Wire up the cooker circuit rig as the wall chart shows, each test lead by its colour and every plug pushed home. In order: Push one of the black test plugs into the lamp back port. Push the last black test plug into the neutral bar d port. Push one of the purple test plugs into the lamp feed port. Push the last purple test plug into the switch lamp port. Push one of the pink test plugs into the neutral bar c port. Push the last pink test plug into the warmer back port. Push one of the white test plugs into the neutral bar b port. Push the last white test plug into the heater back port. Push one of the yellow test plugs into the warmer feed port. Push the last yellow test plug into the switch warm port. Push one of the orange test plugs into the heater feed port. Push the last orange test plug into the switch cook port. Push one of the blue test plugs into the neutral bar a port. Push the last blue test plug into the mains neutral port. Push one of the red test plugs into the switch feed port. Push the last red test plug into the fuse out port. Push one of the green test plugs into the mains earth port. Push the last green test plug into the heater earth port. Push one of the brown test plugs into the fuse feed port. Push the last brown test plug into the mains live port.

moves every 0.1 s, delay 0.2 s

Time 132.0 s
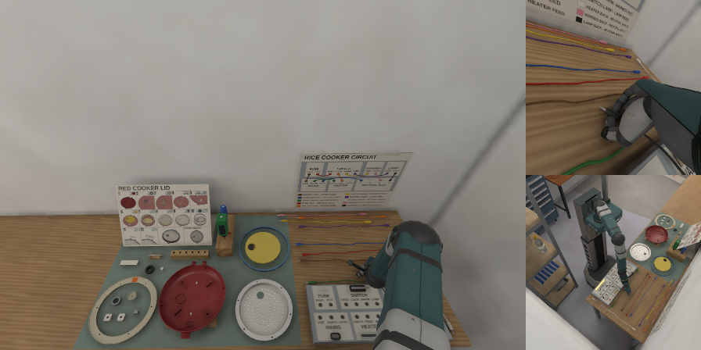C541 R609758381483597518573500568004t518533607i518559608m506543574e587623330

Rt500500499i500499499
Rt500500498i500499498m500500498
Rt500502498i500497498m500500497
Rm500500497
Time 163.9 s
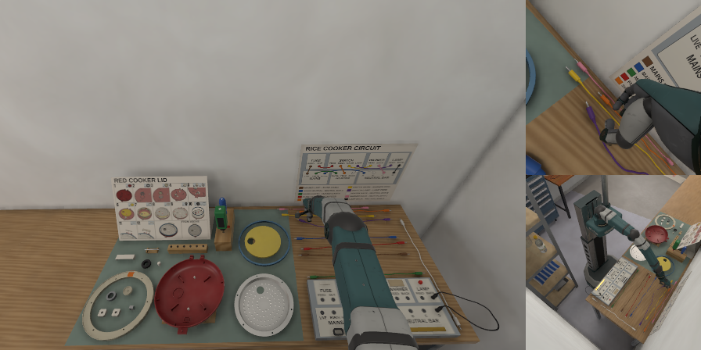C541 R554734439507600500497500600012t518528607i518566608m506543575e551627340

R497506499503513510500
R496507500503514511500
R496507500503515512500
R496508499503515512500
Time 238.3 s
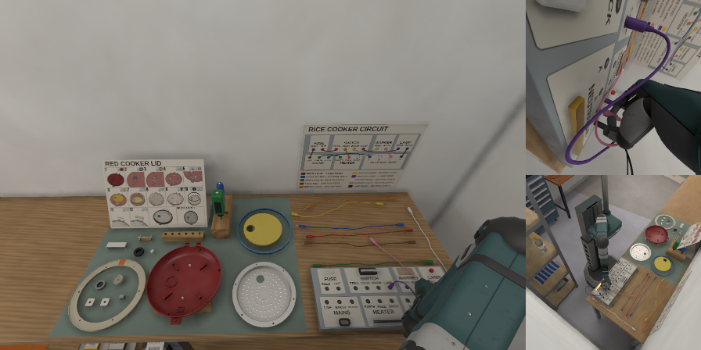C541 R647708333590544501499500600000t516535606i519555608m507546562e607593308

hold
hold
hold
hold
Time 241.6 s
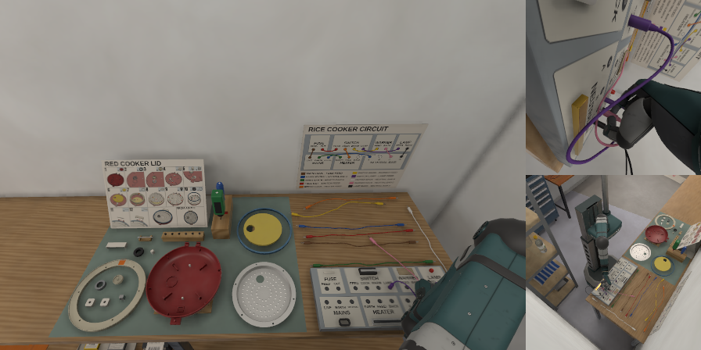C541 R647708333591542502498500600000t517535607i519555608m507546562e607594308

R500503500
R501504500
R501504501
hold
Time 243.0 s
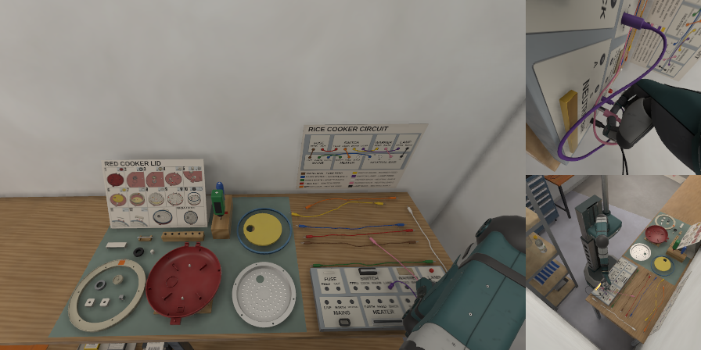C541 R647704333591542502498500600000t517535607i519555608m507546562e606589307

hold
hold
hold
R500488500
R500475500
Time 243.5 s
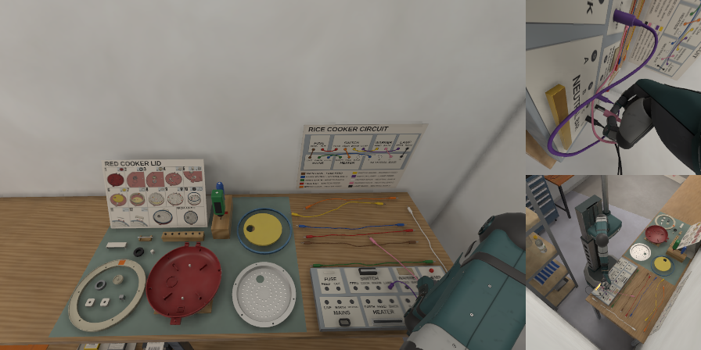C541 R647703333591542502498500600000t517535607i519555608m507546562e605588307

R500463502502501502500
R500460505503502505500
R501470509506503510500
R501484512508505514500
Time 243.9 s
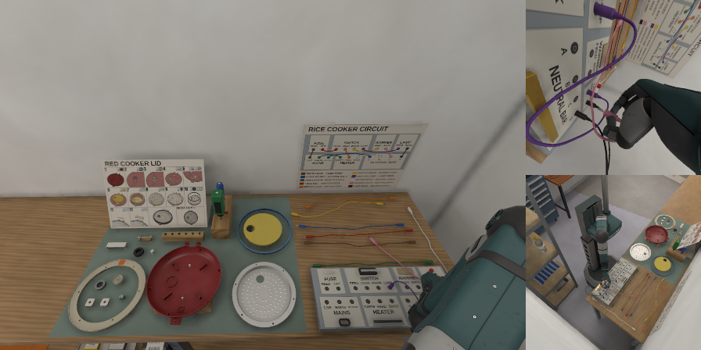C541 R647692334590544502499498600000t517535607i519555608m507546562e600574302

R502495515509506515500
R501500516509506515500
R500502515509506516500
R500502515509507516500
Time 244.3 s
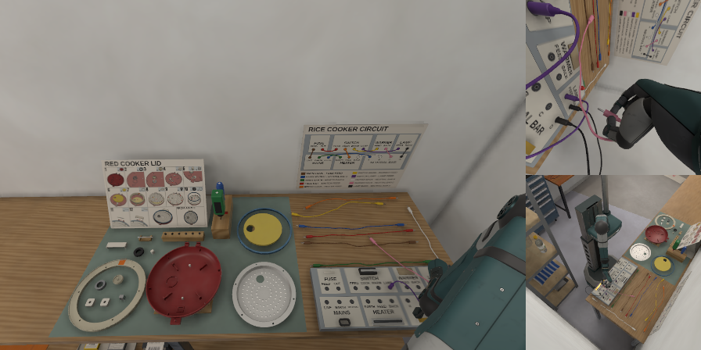C541 R647686339580560502507487599000t517535607i519555608m507546562e595567300

R501502515508507516500
R501502516508508516500
R501502516508508515500
R501502515508508515500
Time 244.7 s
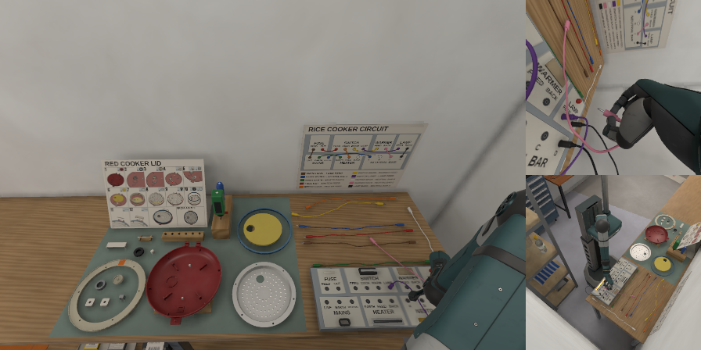C541 R647688345564576503521479595000t517535607i519555608m507546562e593566300

R501502515508509515500
R500502515508509515500
R500502515507509515500
R501503515507510515500
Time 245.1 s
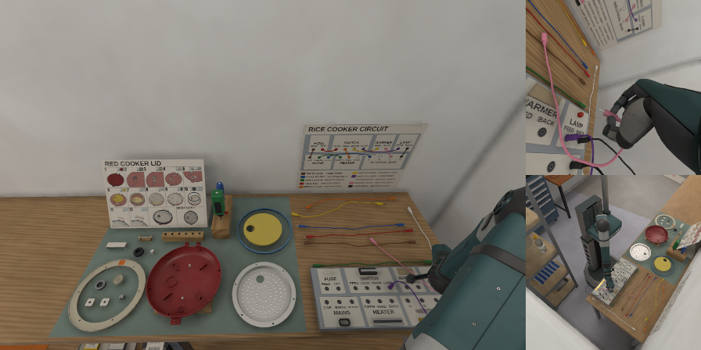C541 R647689352547588506538474589000t517535607i519555608m507546562e593566301

R501503515507510515500
R501503515507510514500
R501503515506511514500
R502503515506511514500
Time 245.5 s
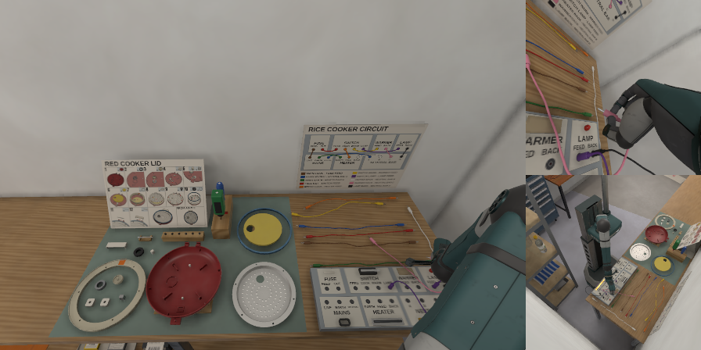C541 R646691358528596510556476579000t517535607i519555608m507546562e593567302

R502503515506512514500
R501503514506512514500
R500504514505512514500
R501504515505512513500
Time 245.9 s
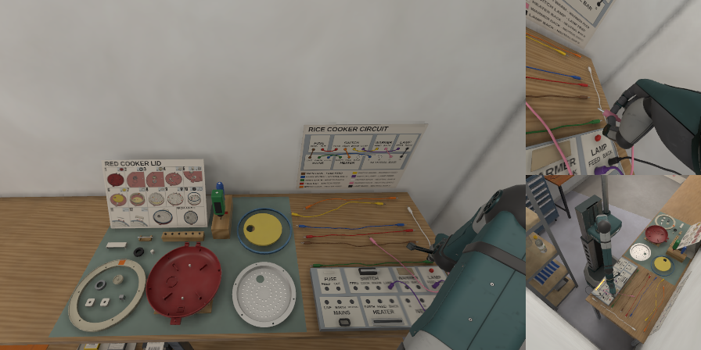C541 R647692364510598515572483567000t518535607i519555608m507546562e593569304

R501507515505512513500
R500512515505512513500
R499522514504510510500
R498532513503506507500
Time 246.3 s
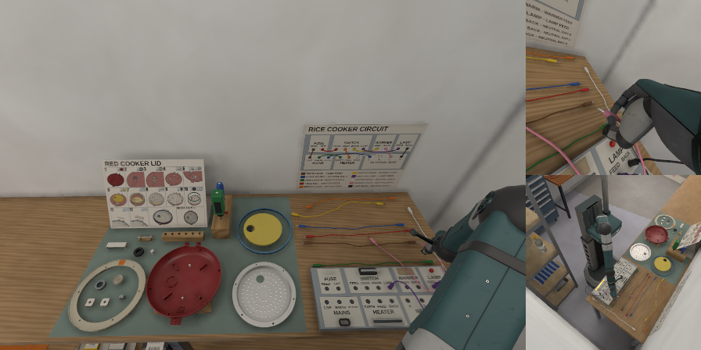C541 R646695371494597522585494552000t518535607i519555608m507546562e594573307

R497536510501503504500
R496535508
R496533506501499500500
R496531507
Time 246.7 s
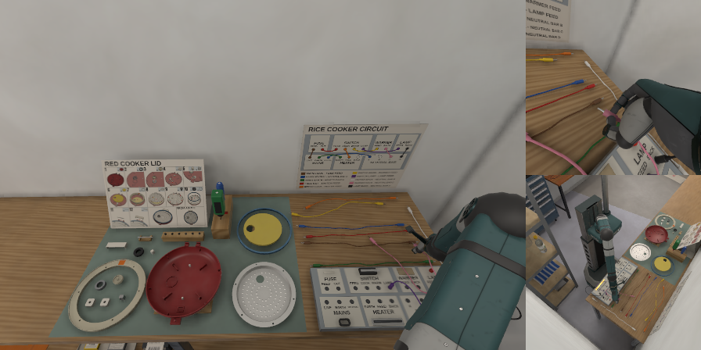C541 R645708376486596526589501545000t518535607i519555608m507546562e597585313

R494525511500498499500
R492519514500497500500
R492511513500497500500
R494506510
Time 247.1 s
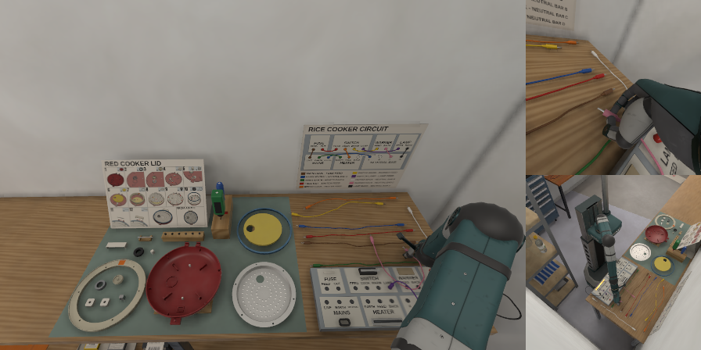C541 R643720380486596526588500547000t518535607i519555608m507546562e598594317

R497502506
hold
hold
hold
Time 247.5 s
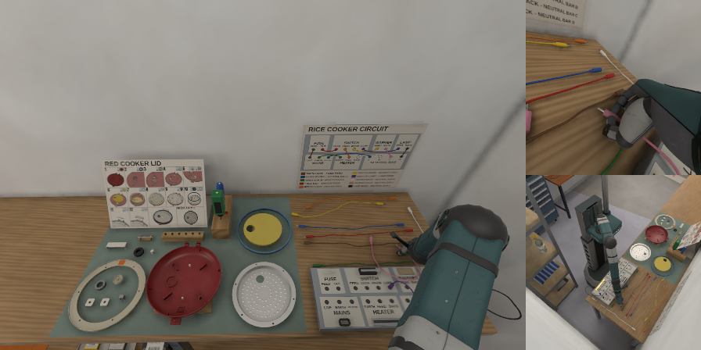C541 R641722384485595526587501549000t518535607i519555608m507546562e597596319

hold
Rt502511495i502489493
Rt499500500i500499500
Rt500498500i499502500
Rt500495501i499504500
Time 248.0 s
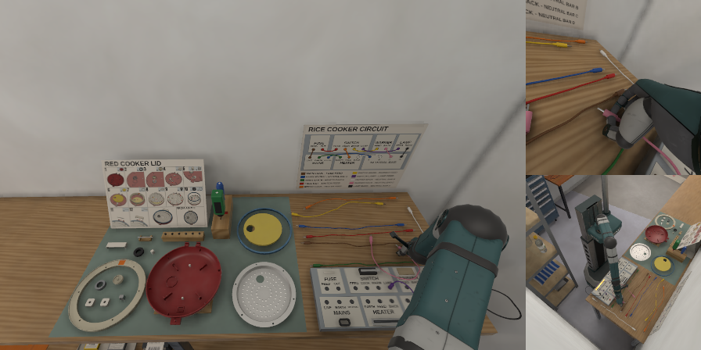C541 R641722384485595526587500549000t518535607i520555609m507546562e597596319

Rt500491500i498512499m500499503
Rt500491500i498512499m500498507
Rt500497499i499507499m500498507
Rt500502500i500501500m500499507
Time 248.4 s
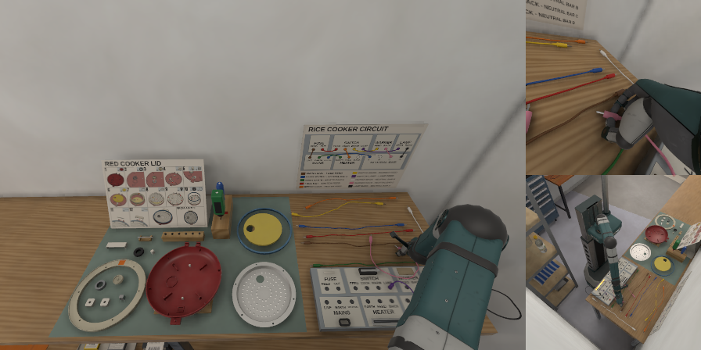C541 R641722384485595526587500549011t517528607i518563608m507545564e597596319

Rt500503500m500500505
R500499500i500499500m500500504
R500494499
R500484498
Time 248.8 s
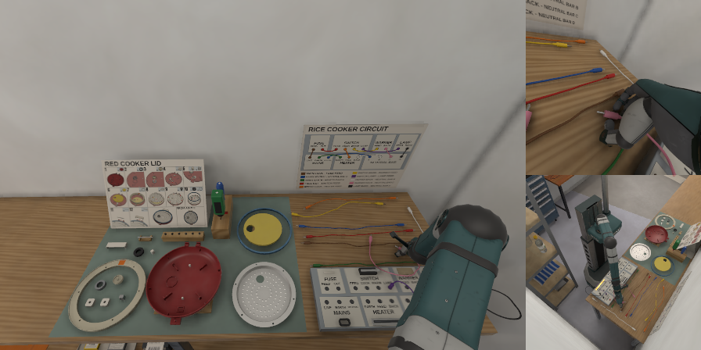C541 R641722383485595526587500549012t517527607i518566608m507543572e597596319

R501477492501502500500
R503475481503506501500
R504479476503507502500
R503485480502506501500
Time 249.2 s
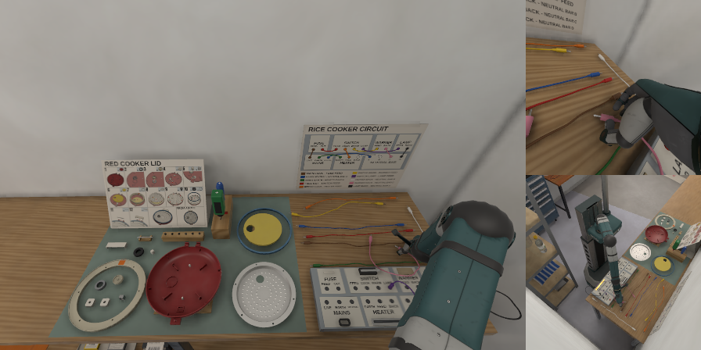C541 R641715381486595527588500547012t517528607i517566608m507543574e597588315

R501492489501503501500
R501497496
R501500499500501500500
hold
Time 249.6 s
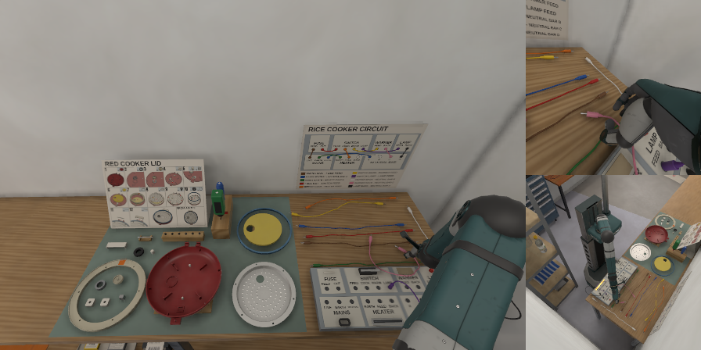C541 R642710374486594531591500541012t517528607i517566608m507543574e597583312

R500500500500500500500
hold
hold
R500502502498497498500
R499504505496493497500
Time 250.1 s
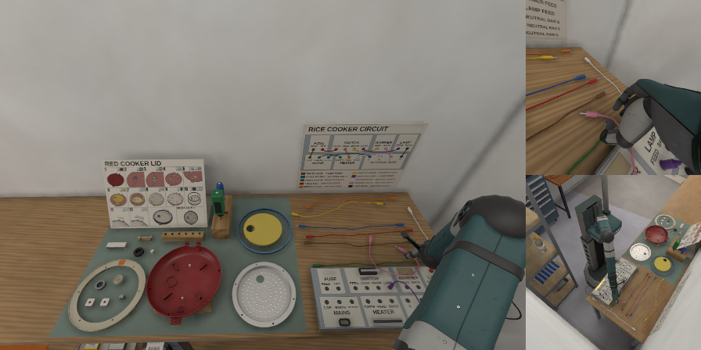C541 R642710374486594531592500540012t517528607i517566608m507543574e597583312

R499506509493489495500
R498507511492487494500
R498508512492486494500
R498508512491485494500
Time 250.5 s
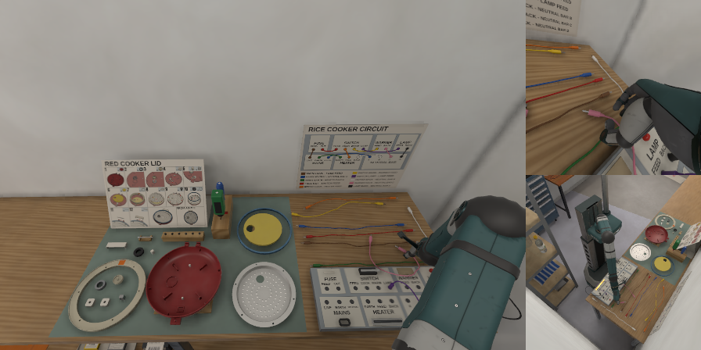C541 R642712377489597521585498553012t517528607i517566608m507543574e597586314

R498508512491485494500
R498508512492486494500
R498512510494488495500
R498515507496491496500
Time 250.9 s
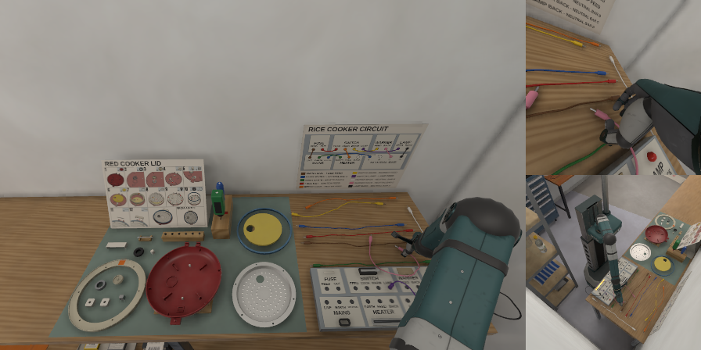C541 R641716381494600507572500570012t517528607i517566608m507543574e596590317

R499515503498495498500
R500511501
R500506500500500500500
hold
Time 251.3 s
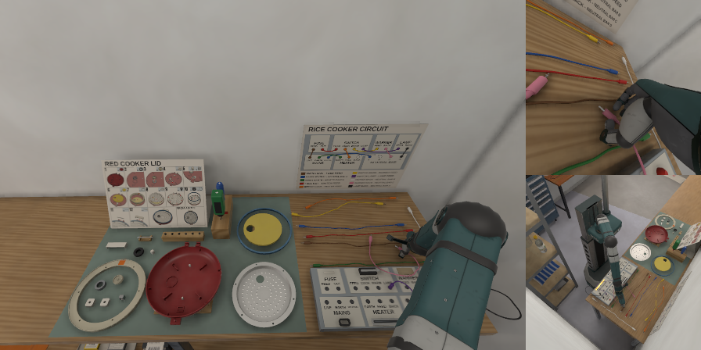C541 R641722383497600502565500576012t517528607i517566608m507543574e596596319

hold
Rt500504499i500495500
hold
Ri500495500
Rt500502500i500495500
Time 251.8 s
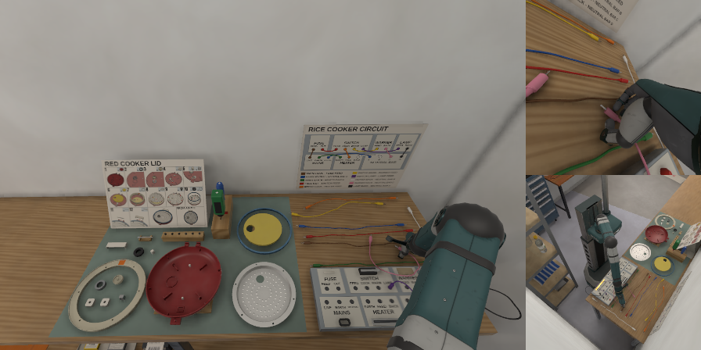C541 R641722383497600502565500576008t517530606i518563608m507543574e596596319

Rt500502500i500495500
Rt500502500i500495500
Rt501503500i501495500
Rt501503500i501495499
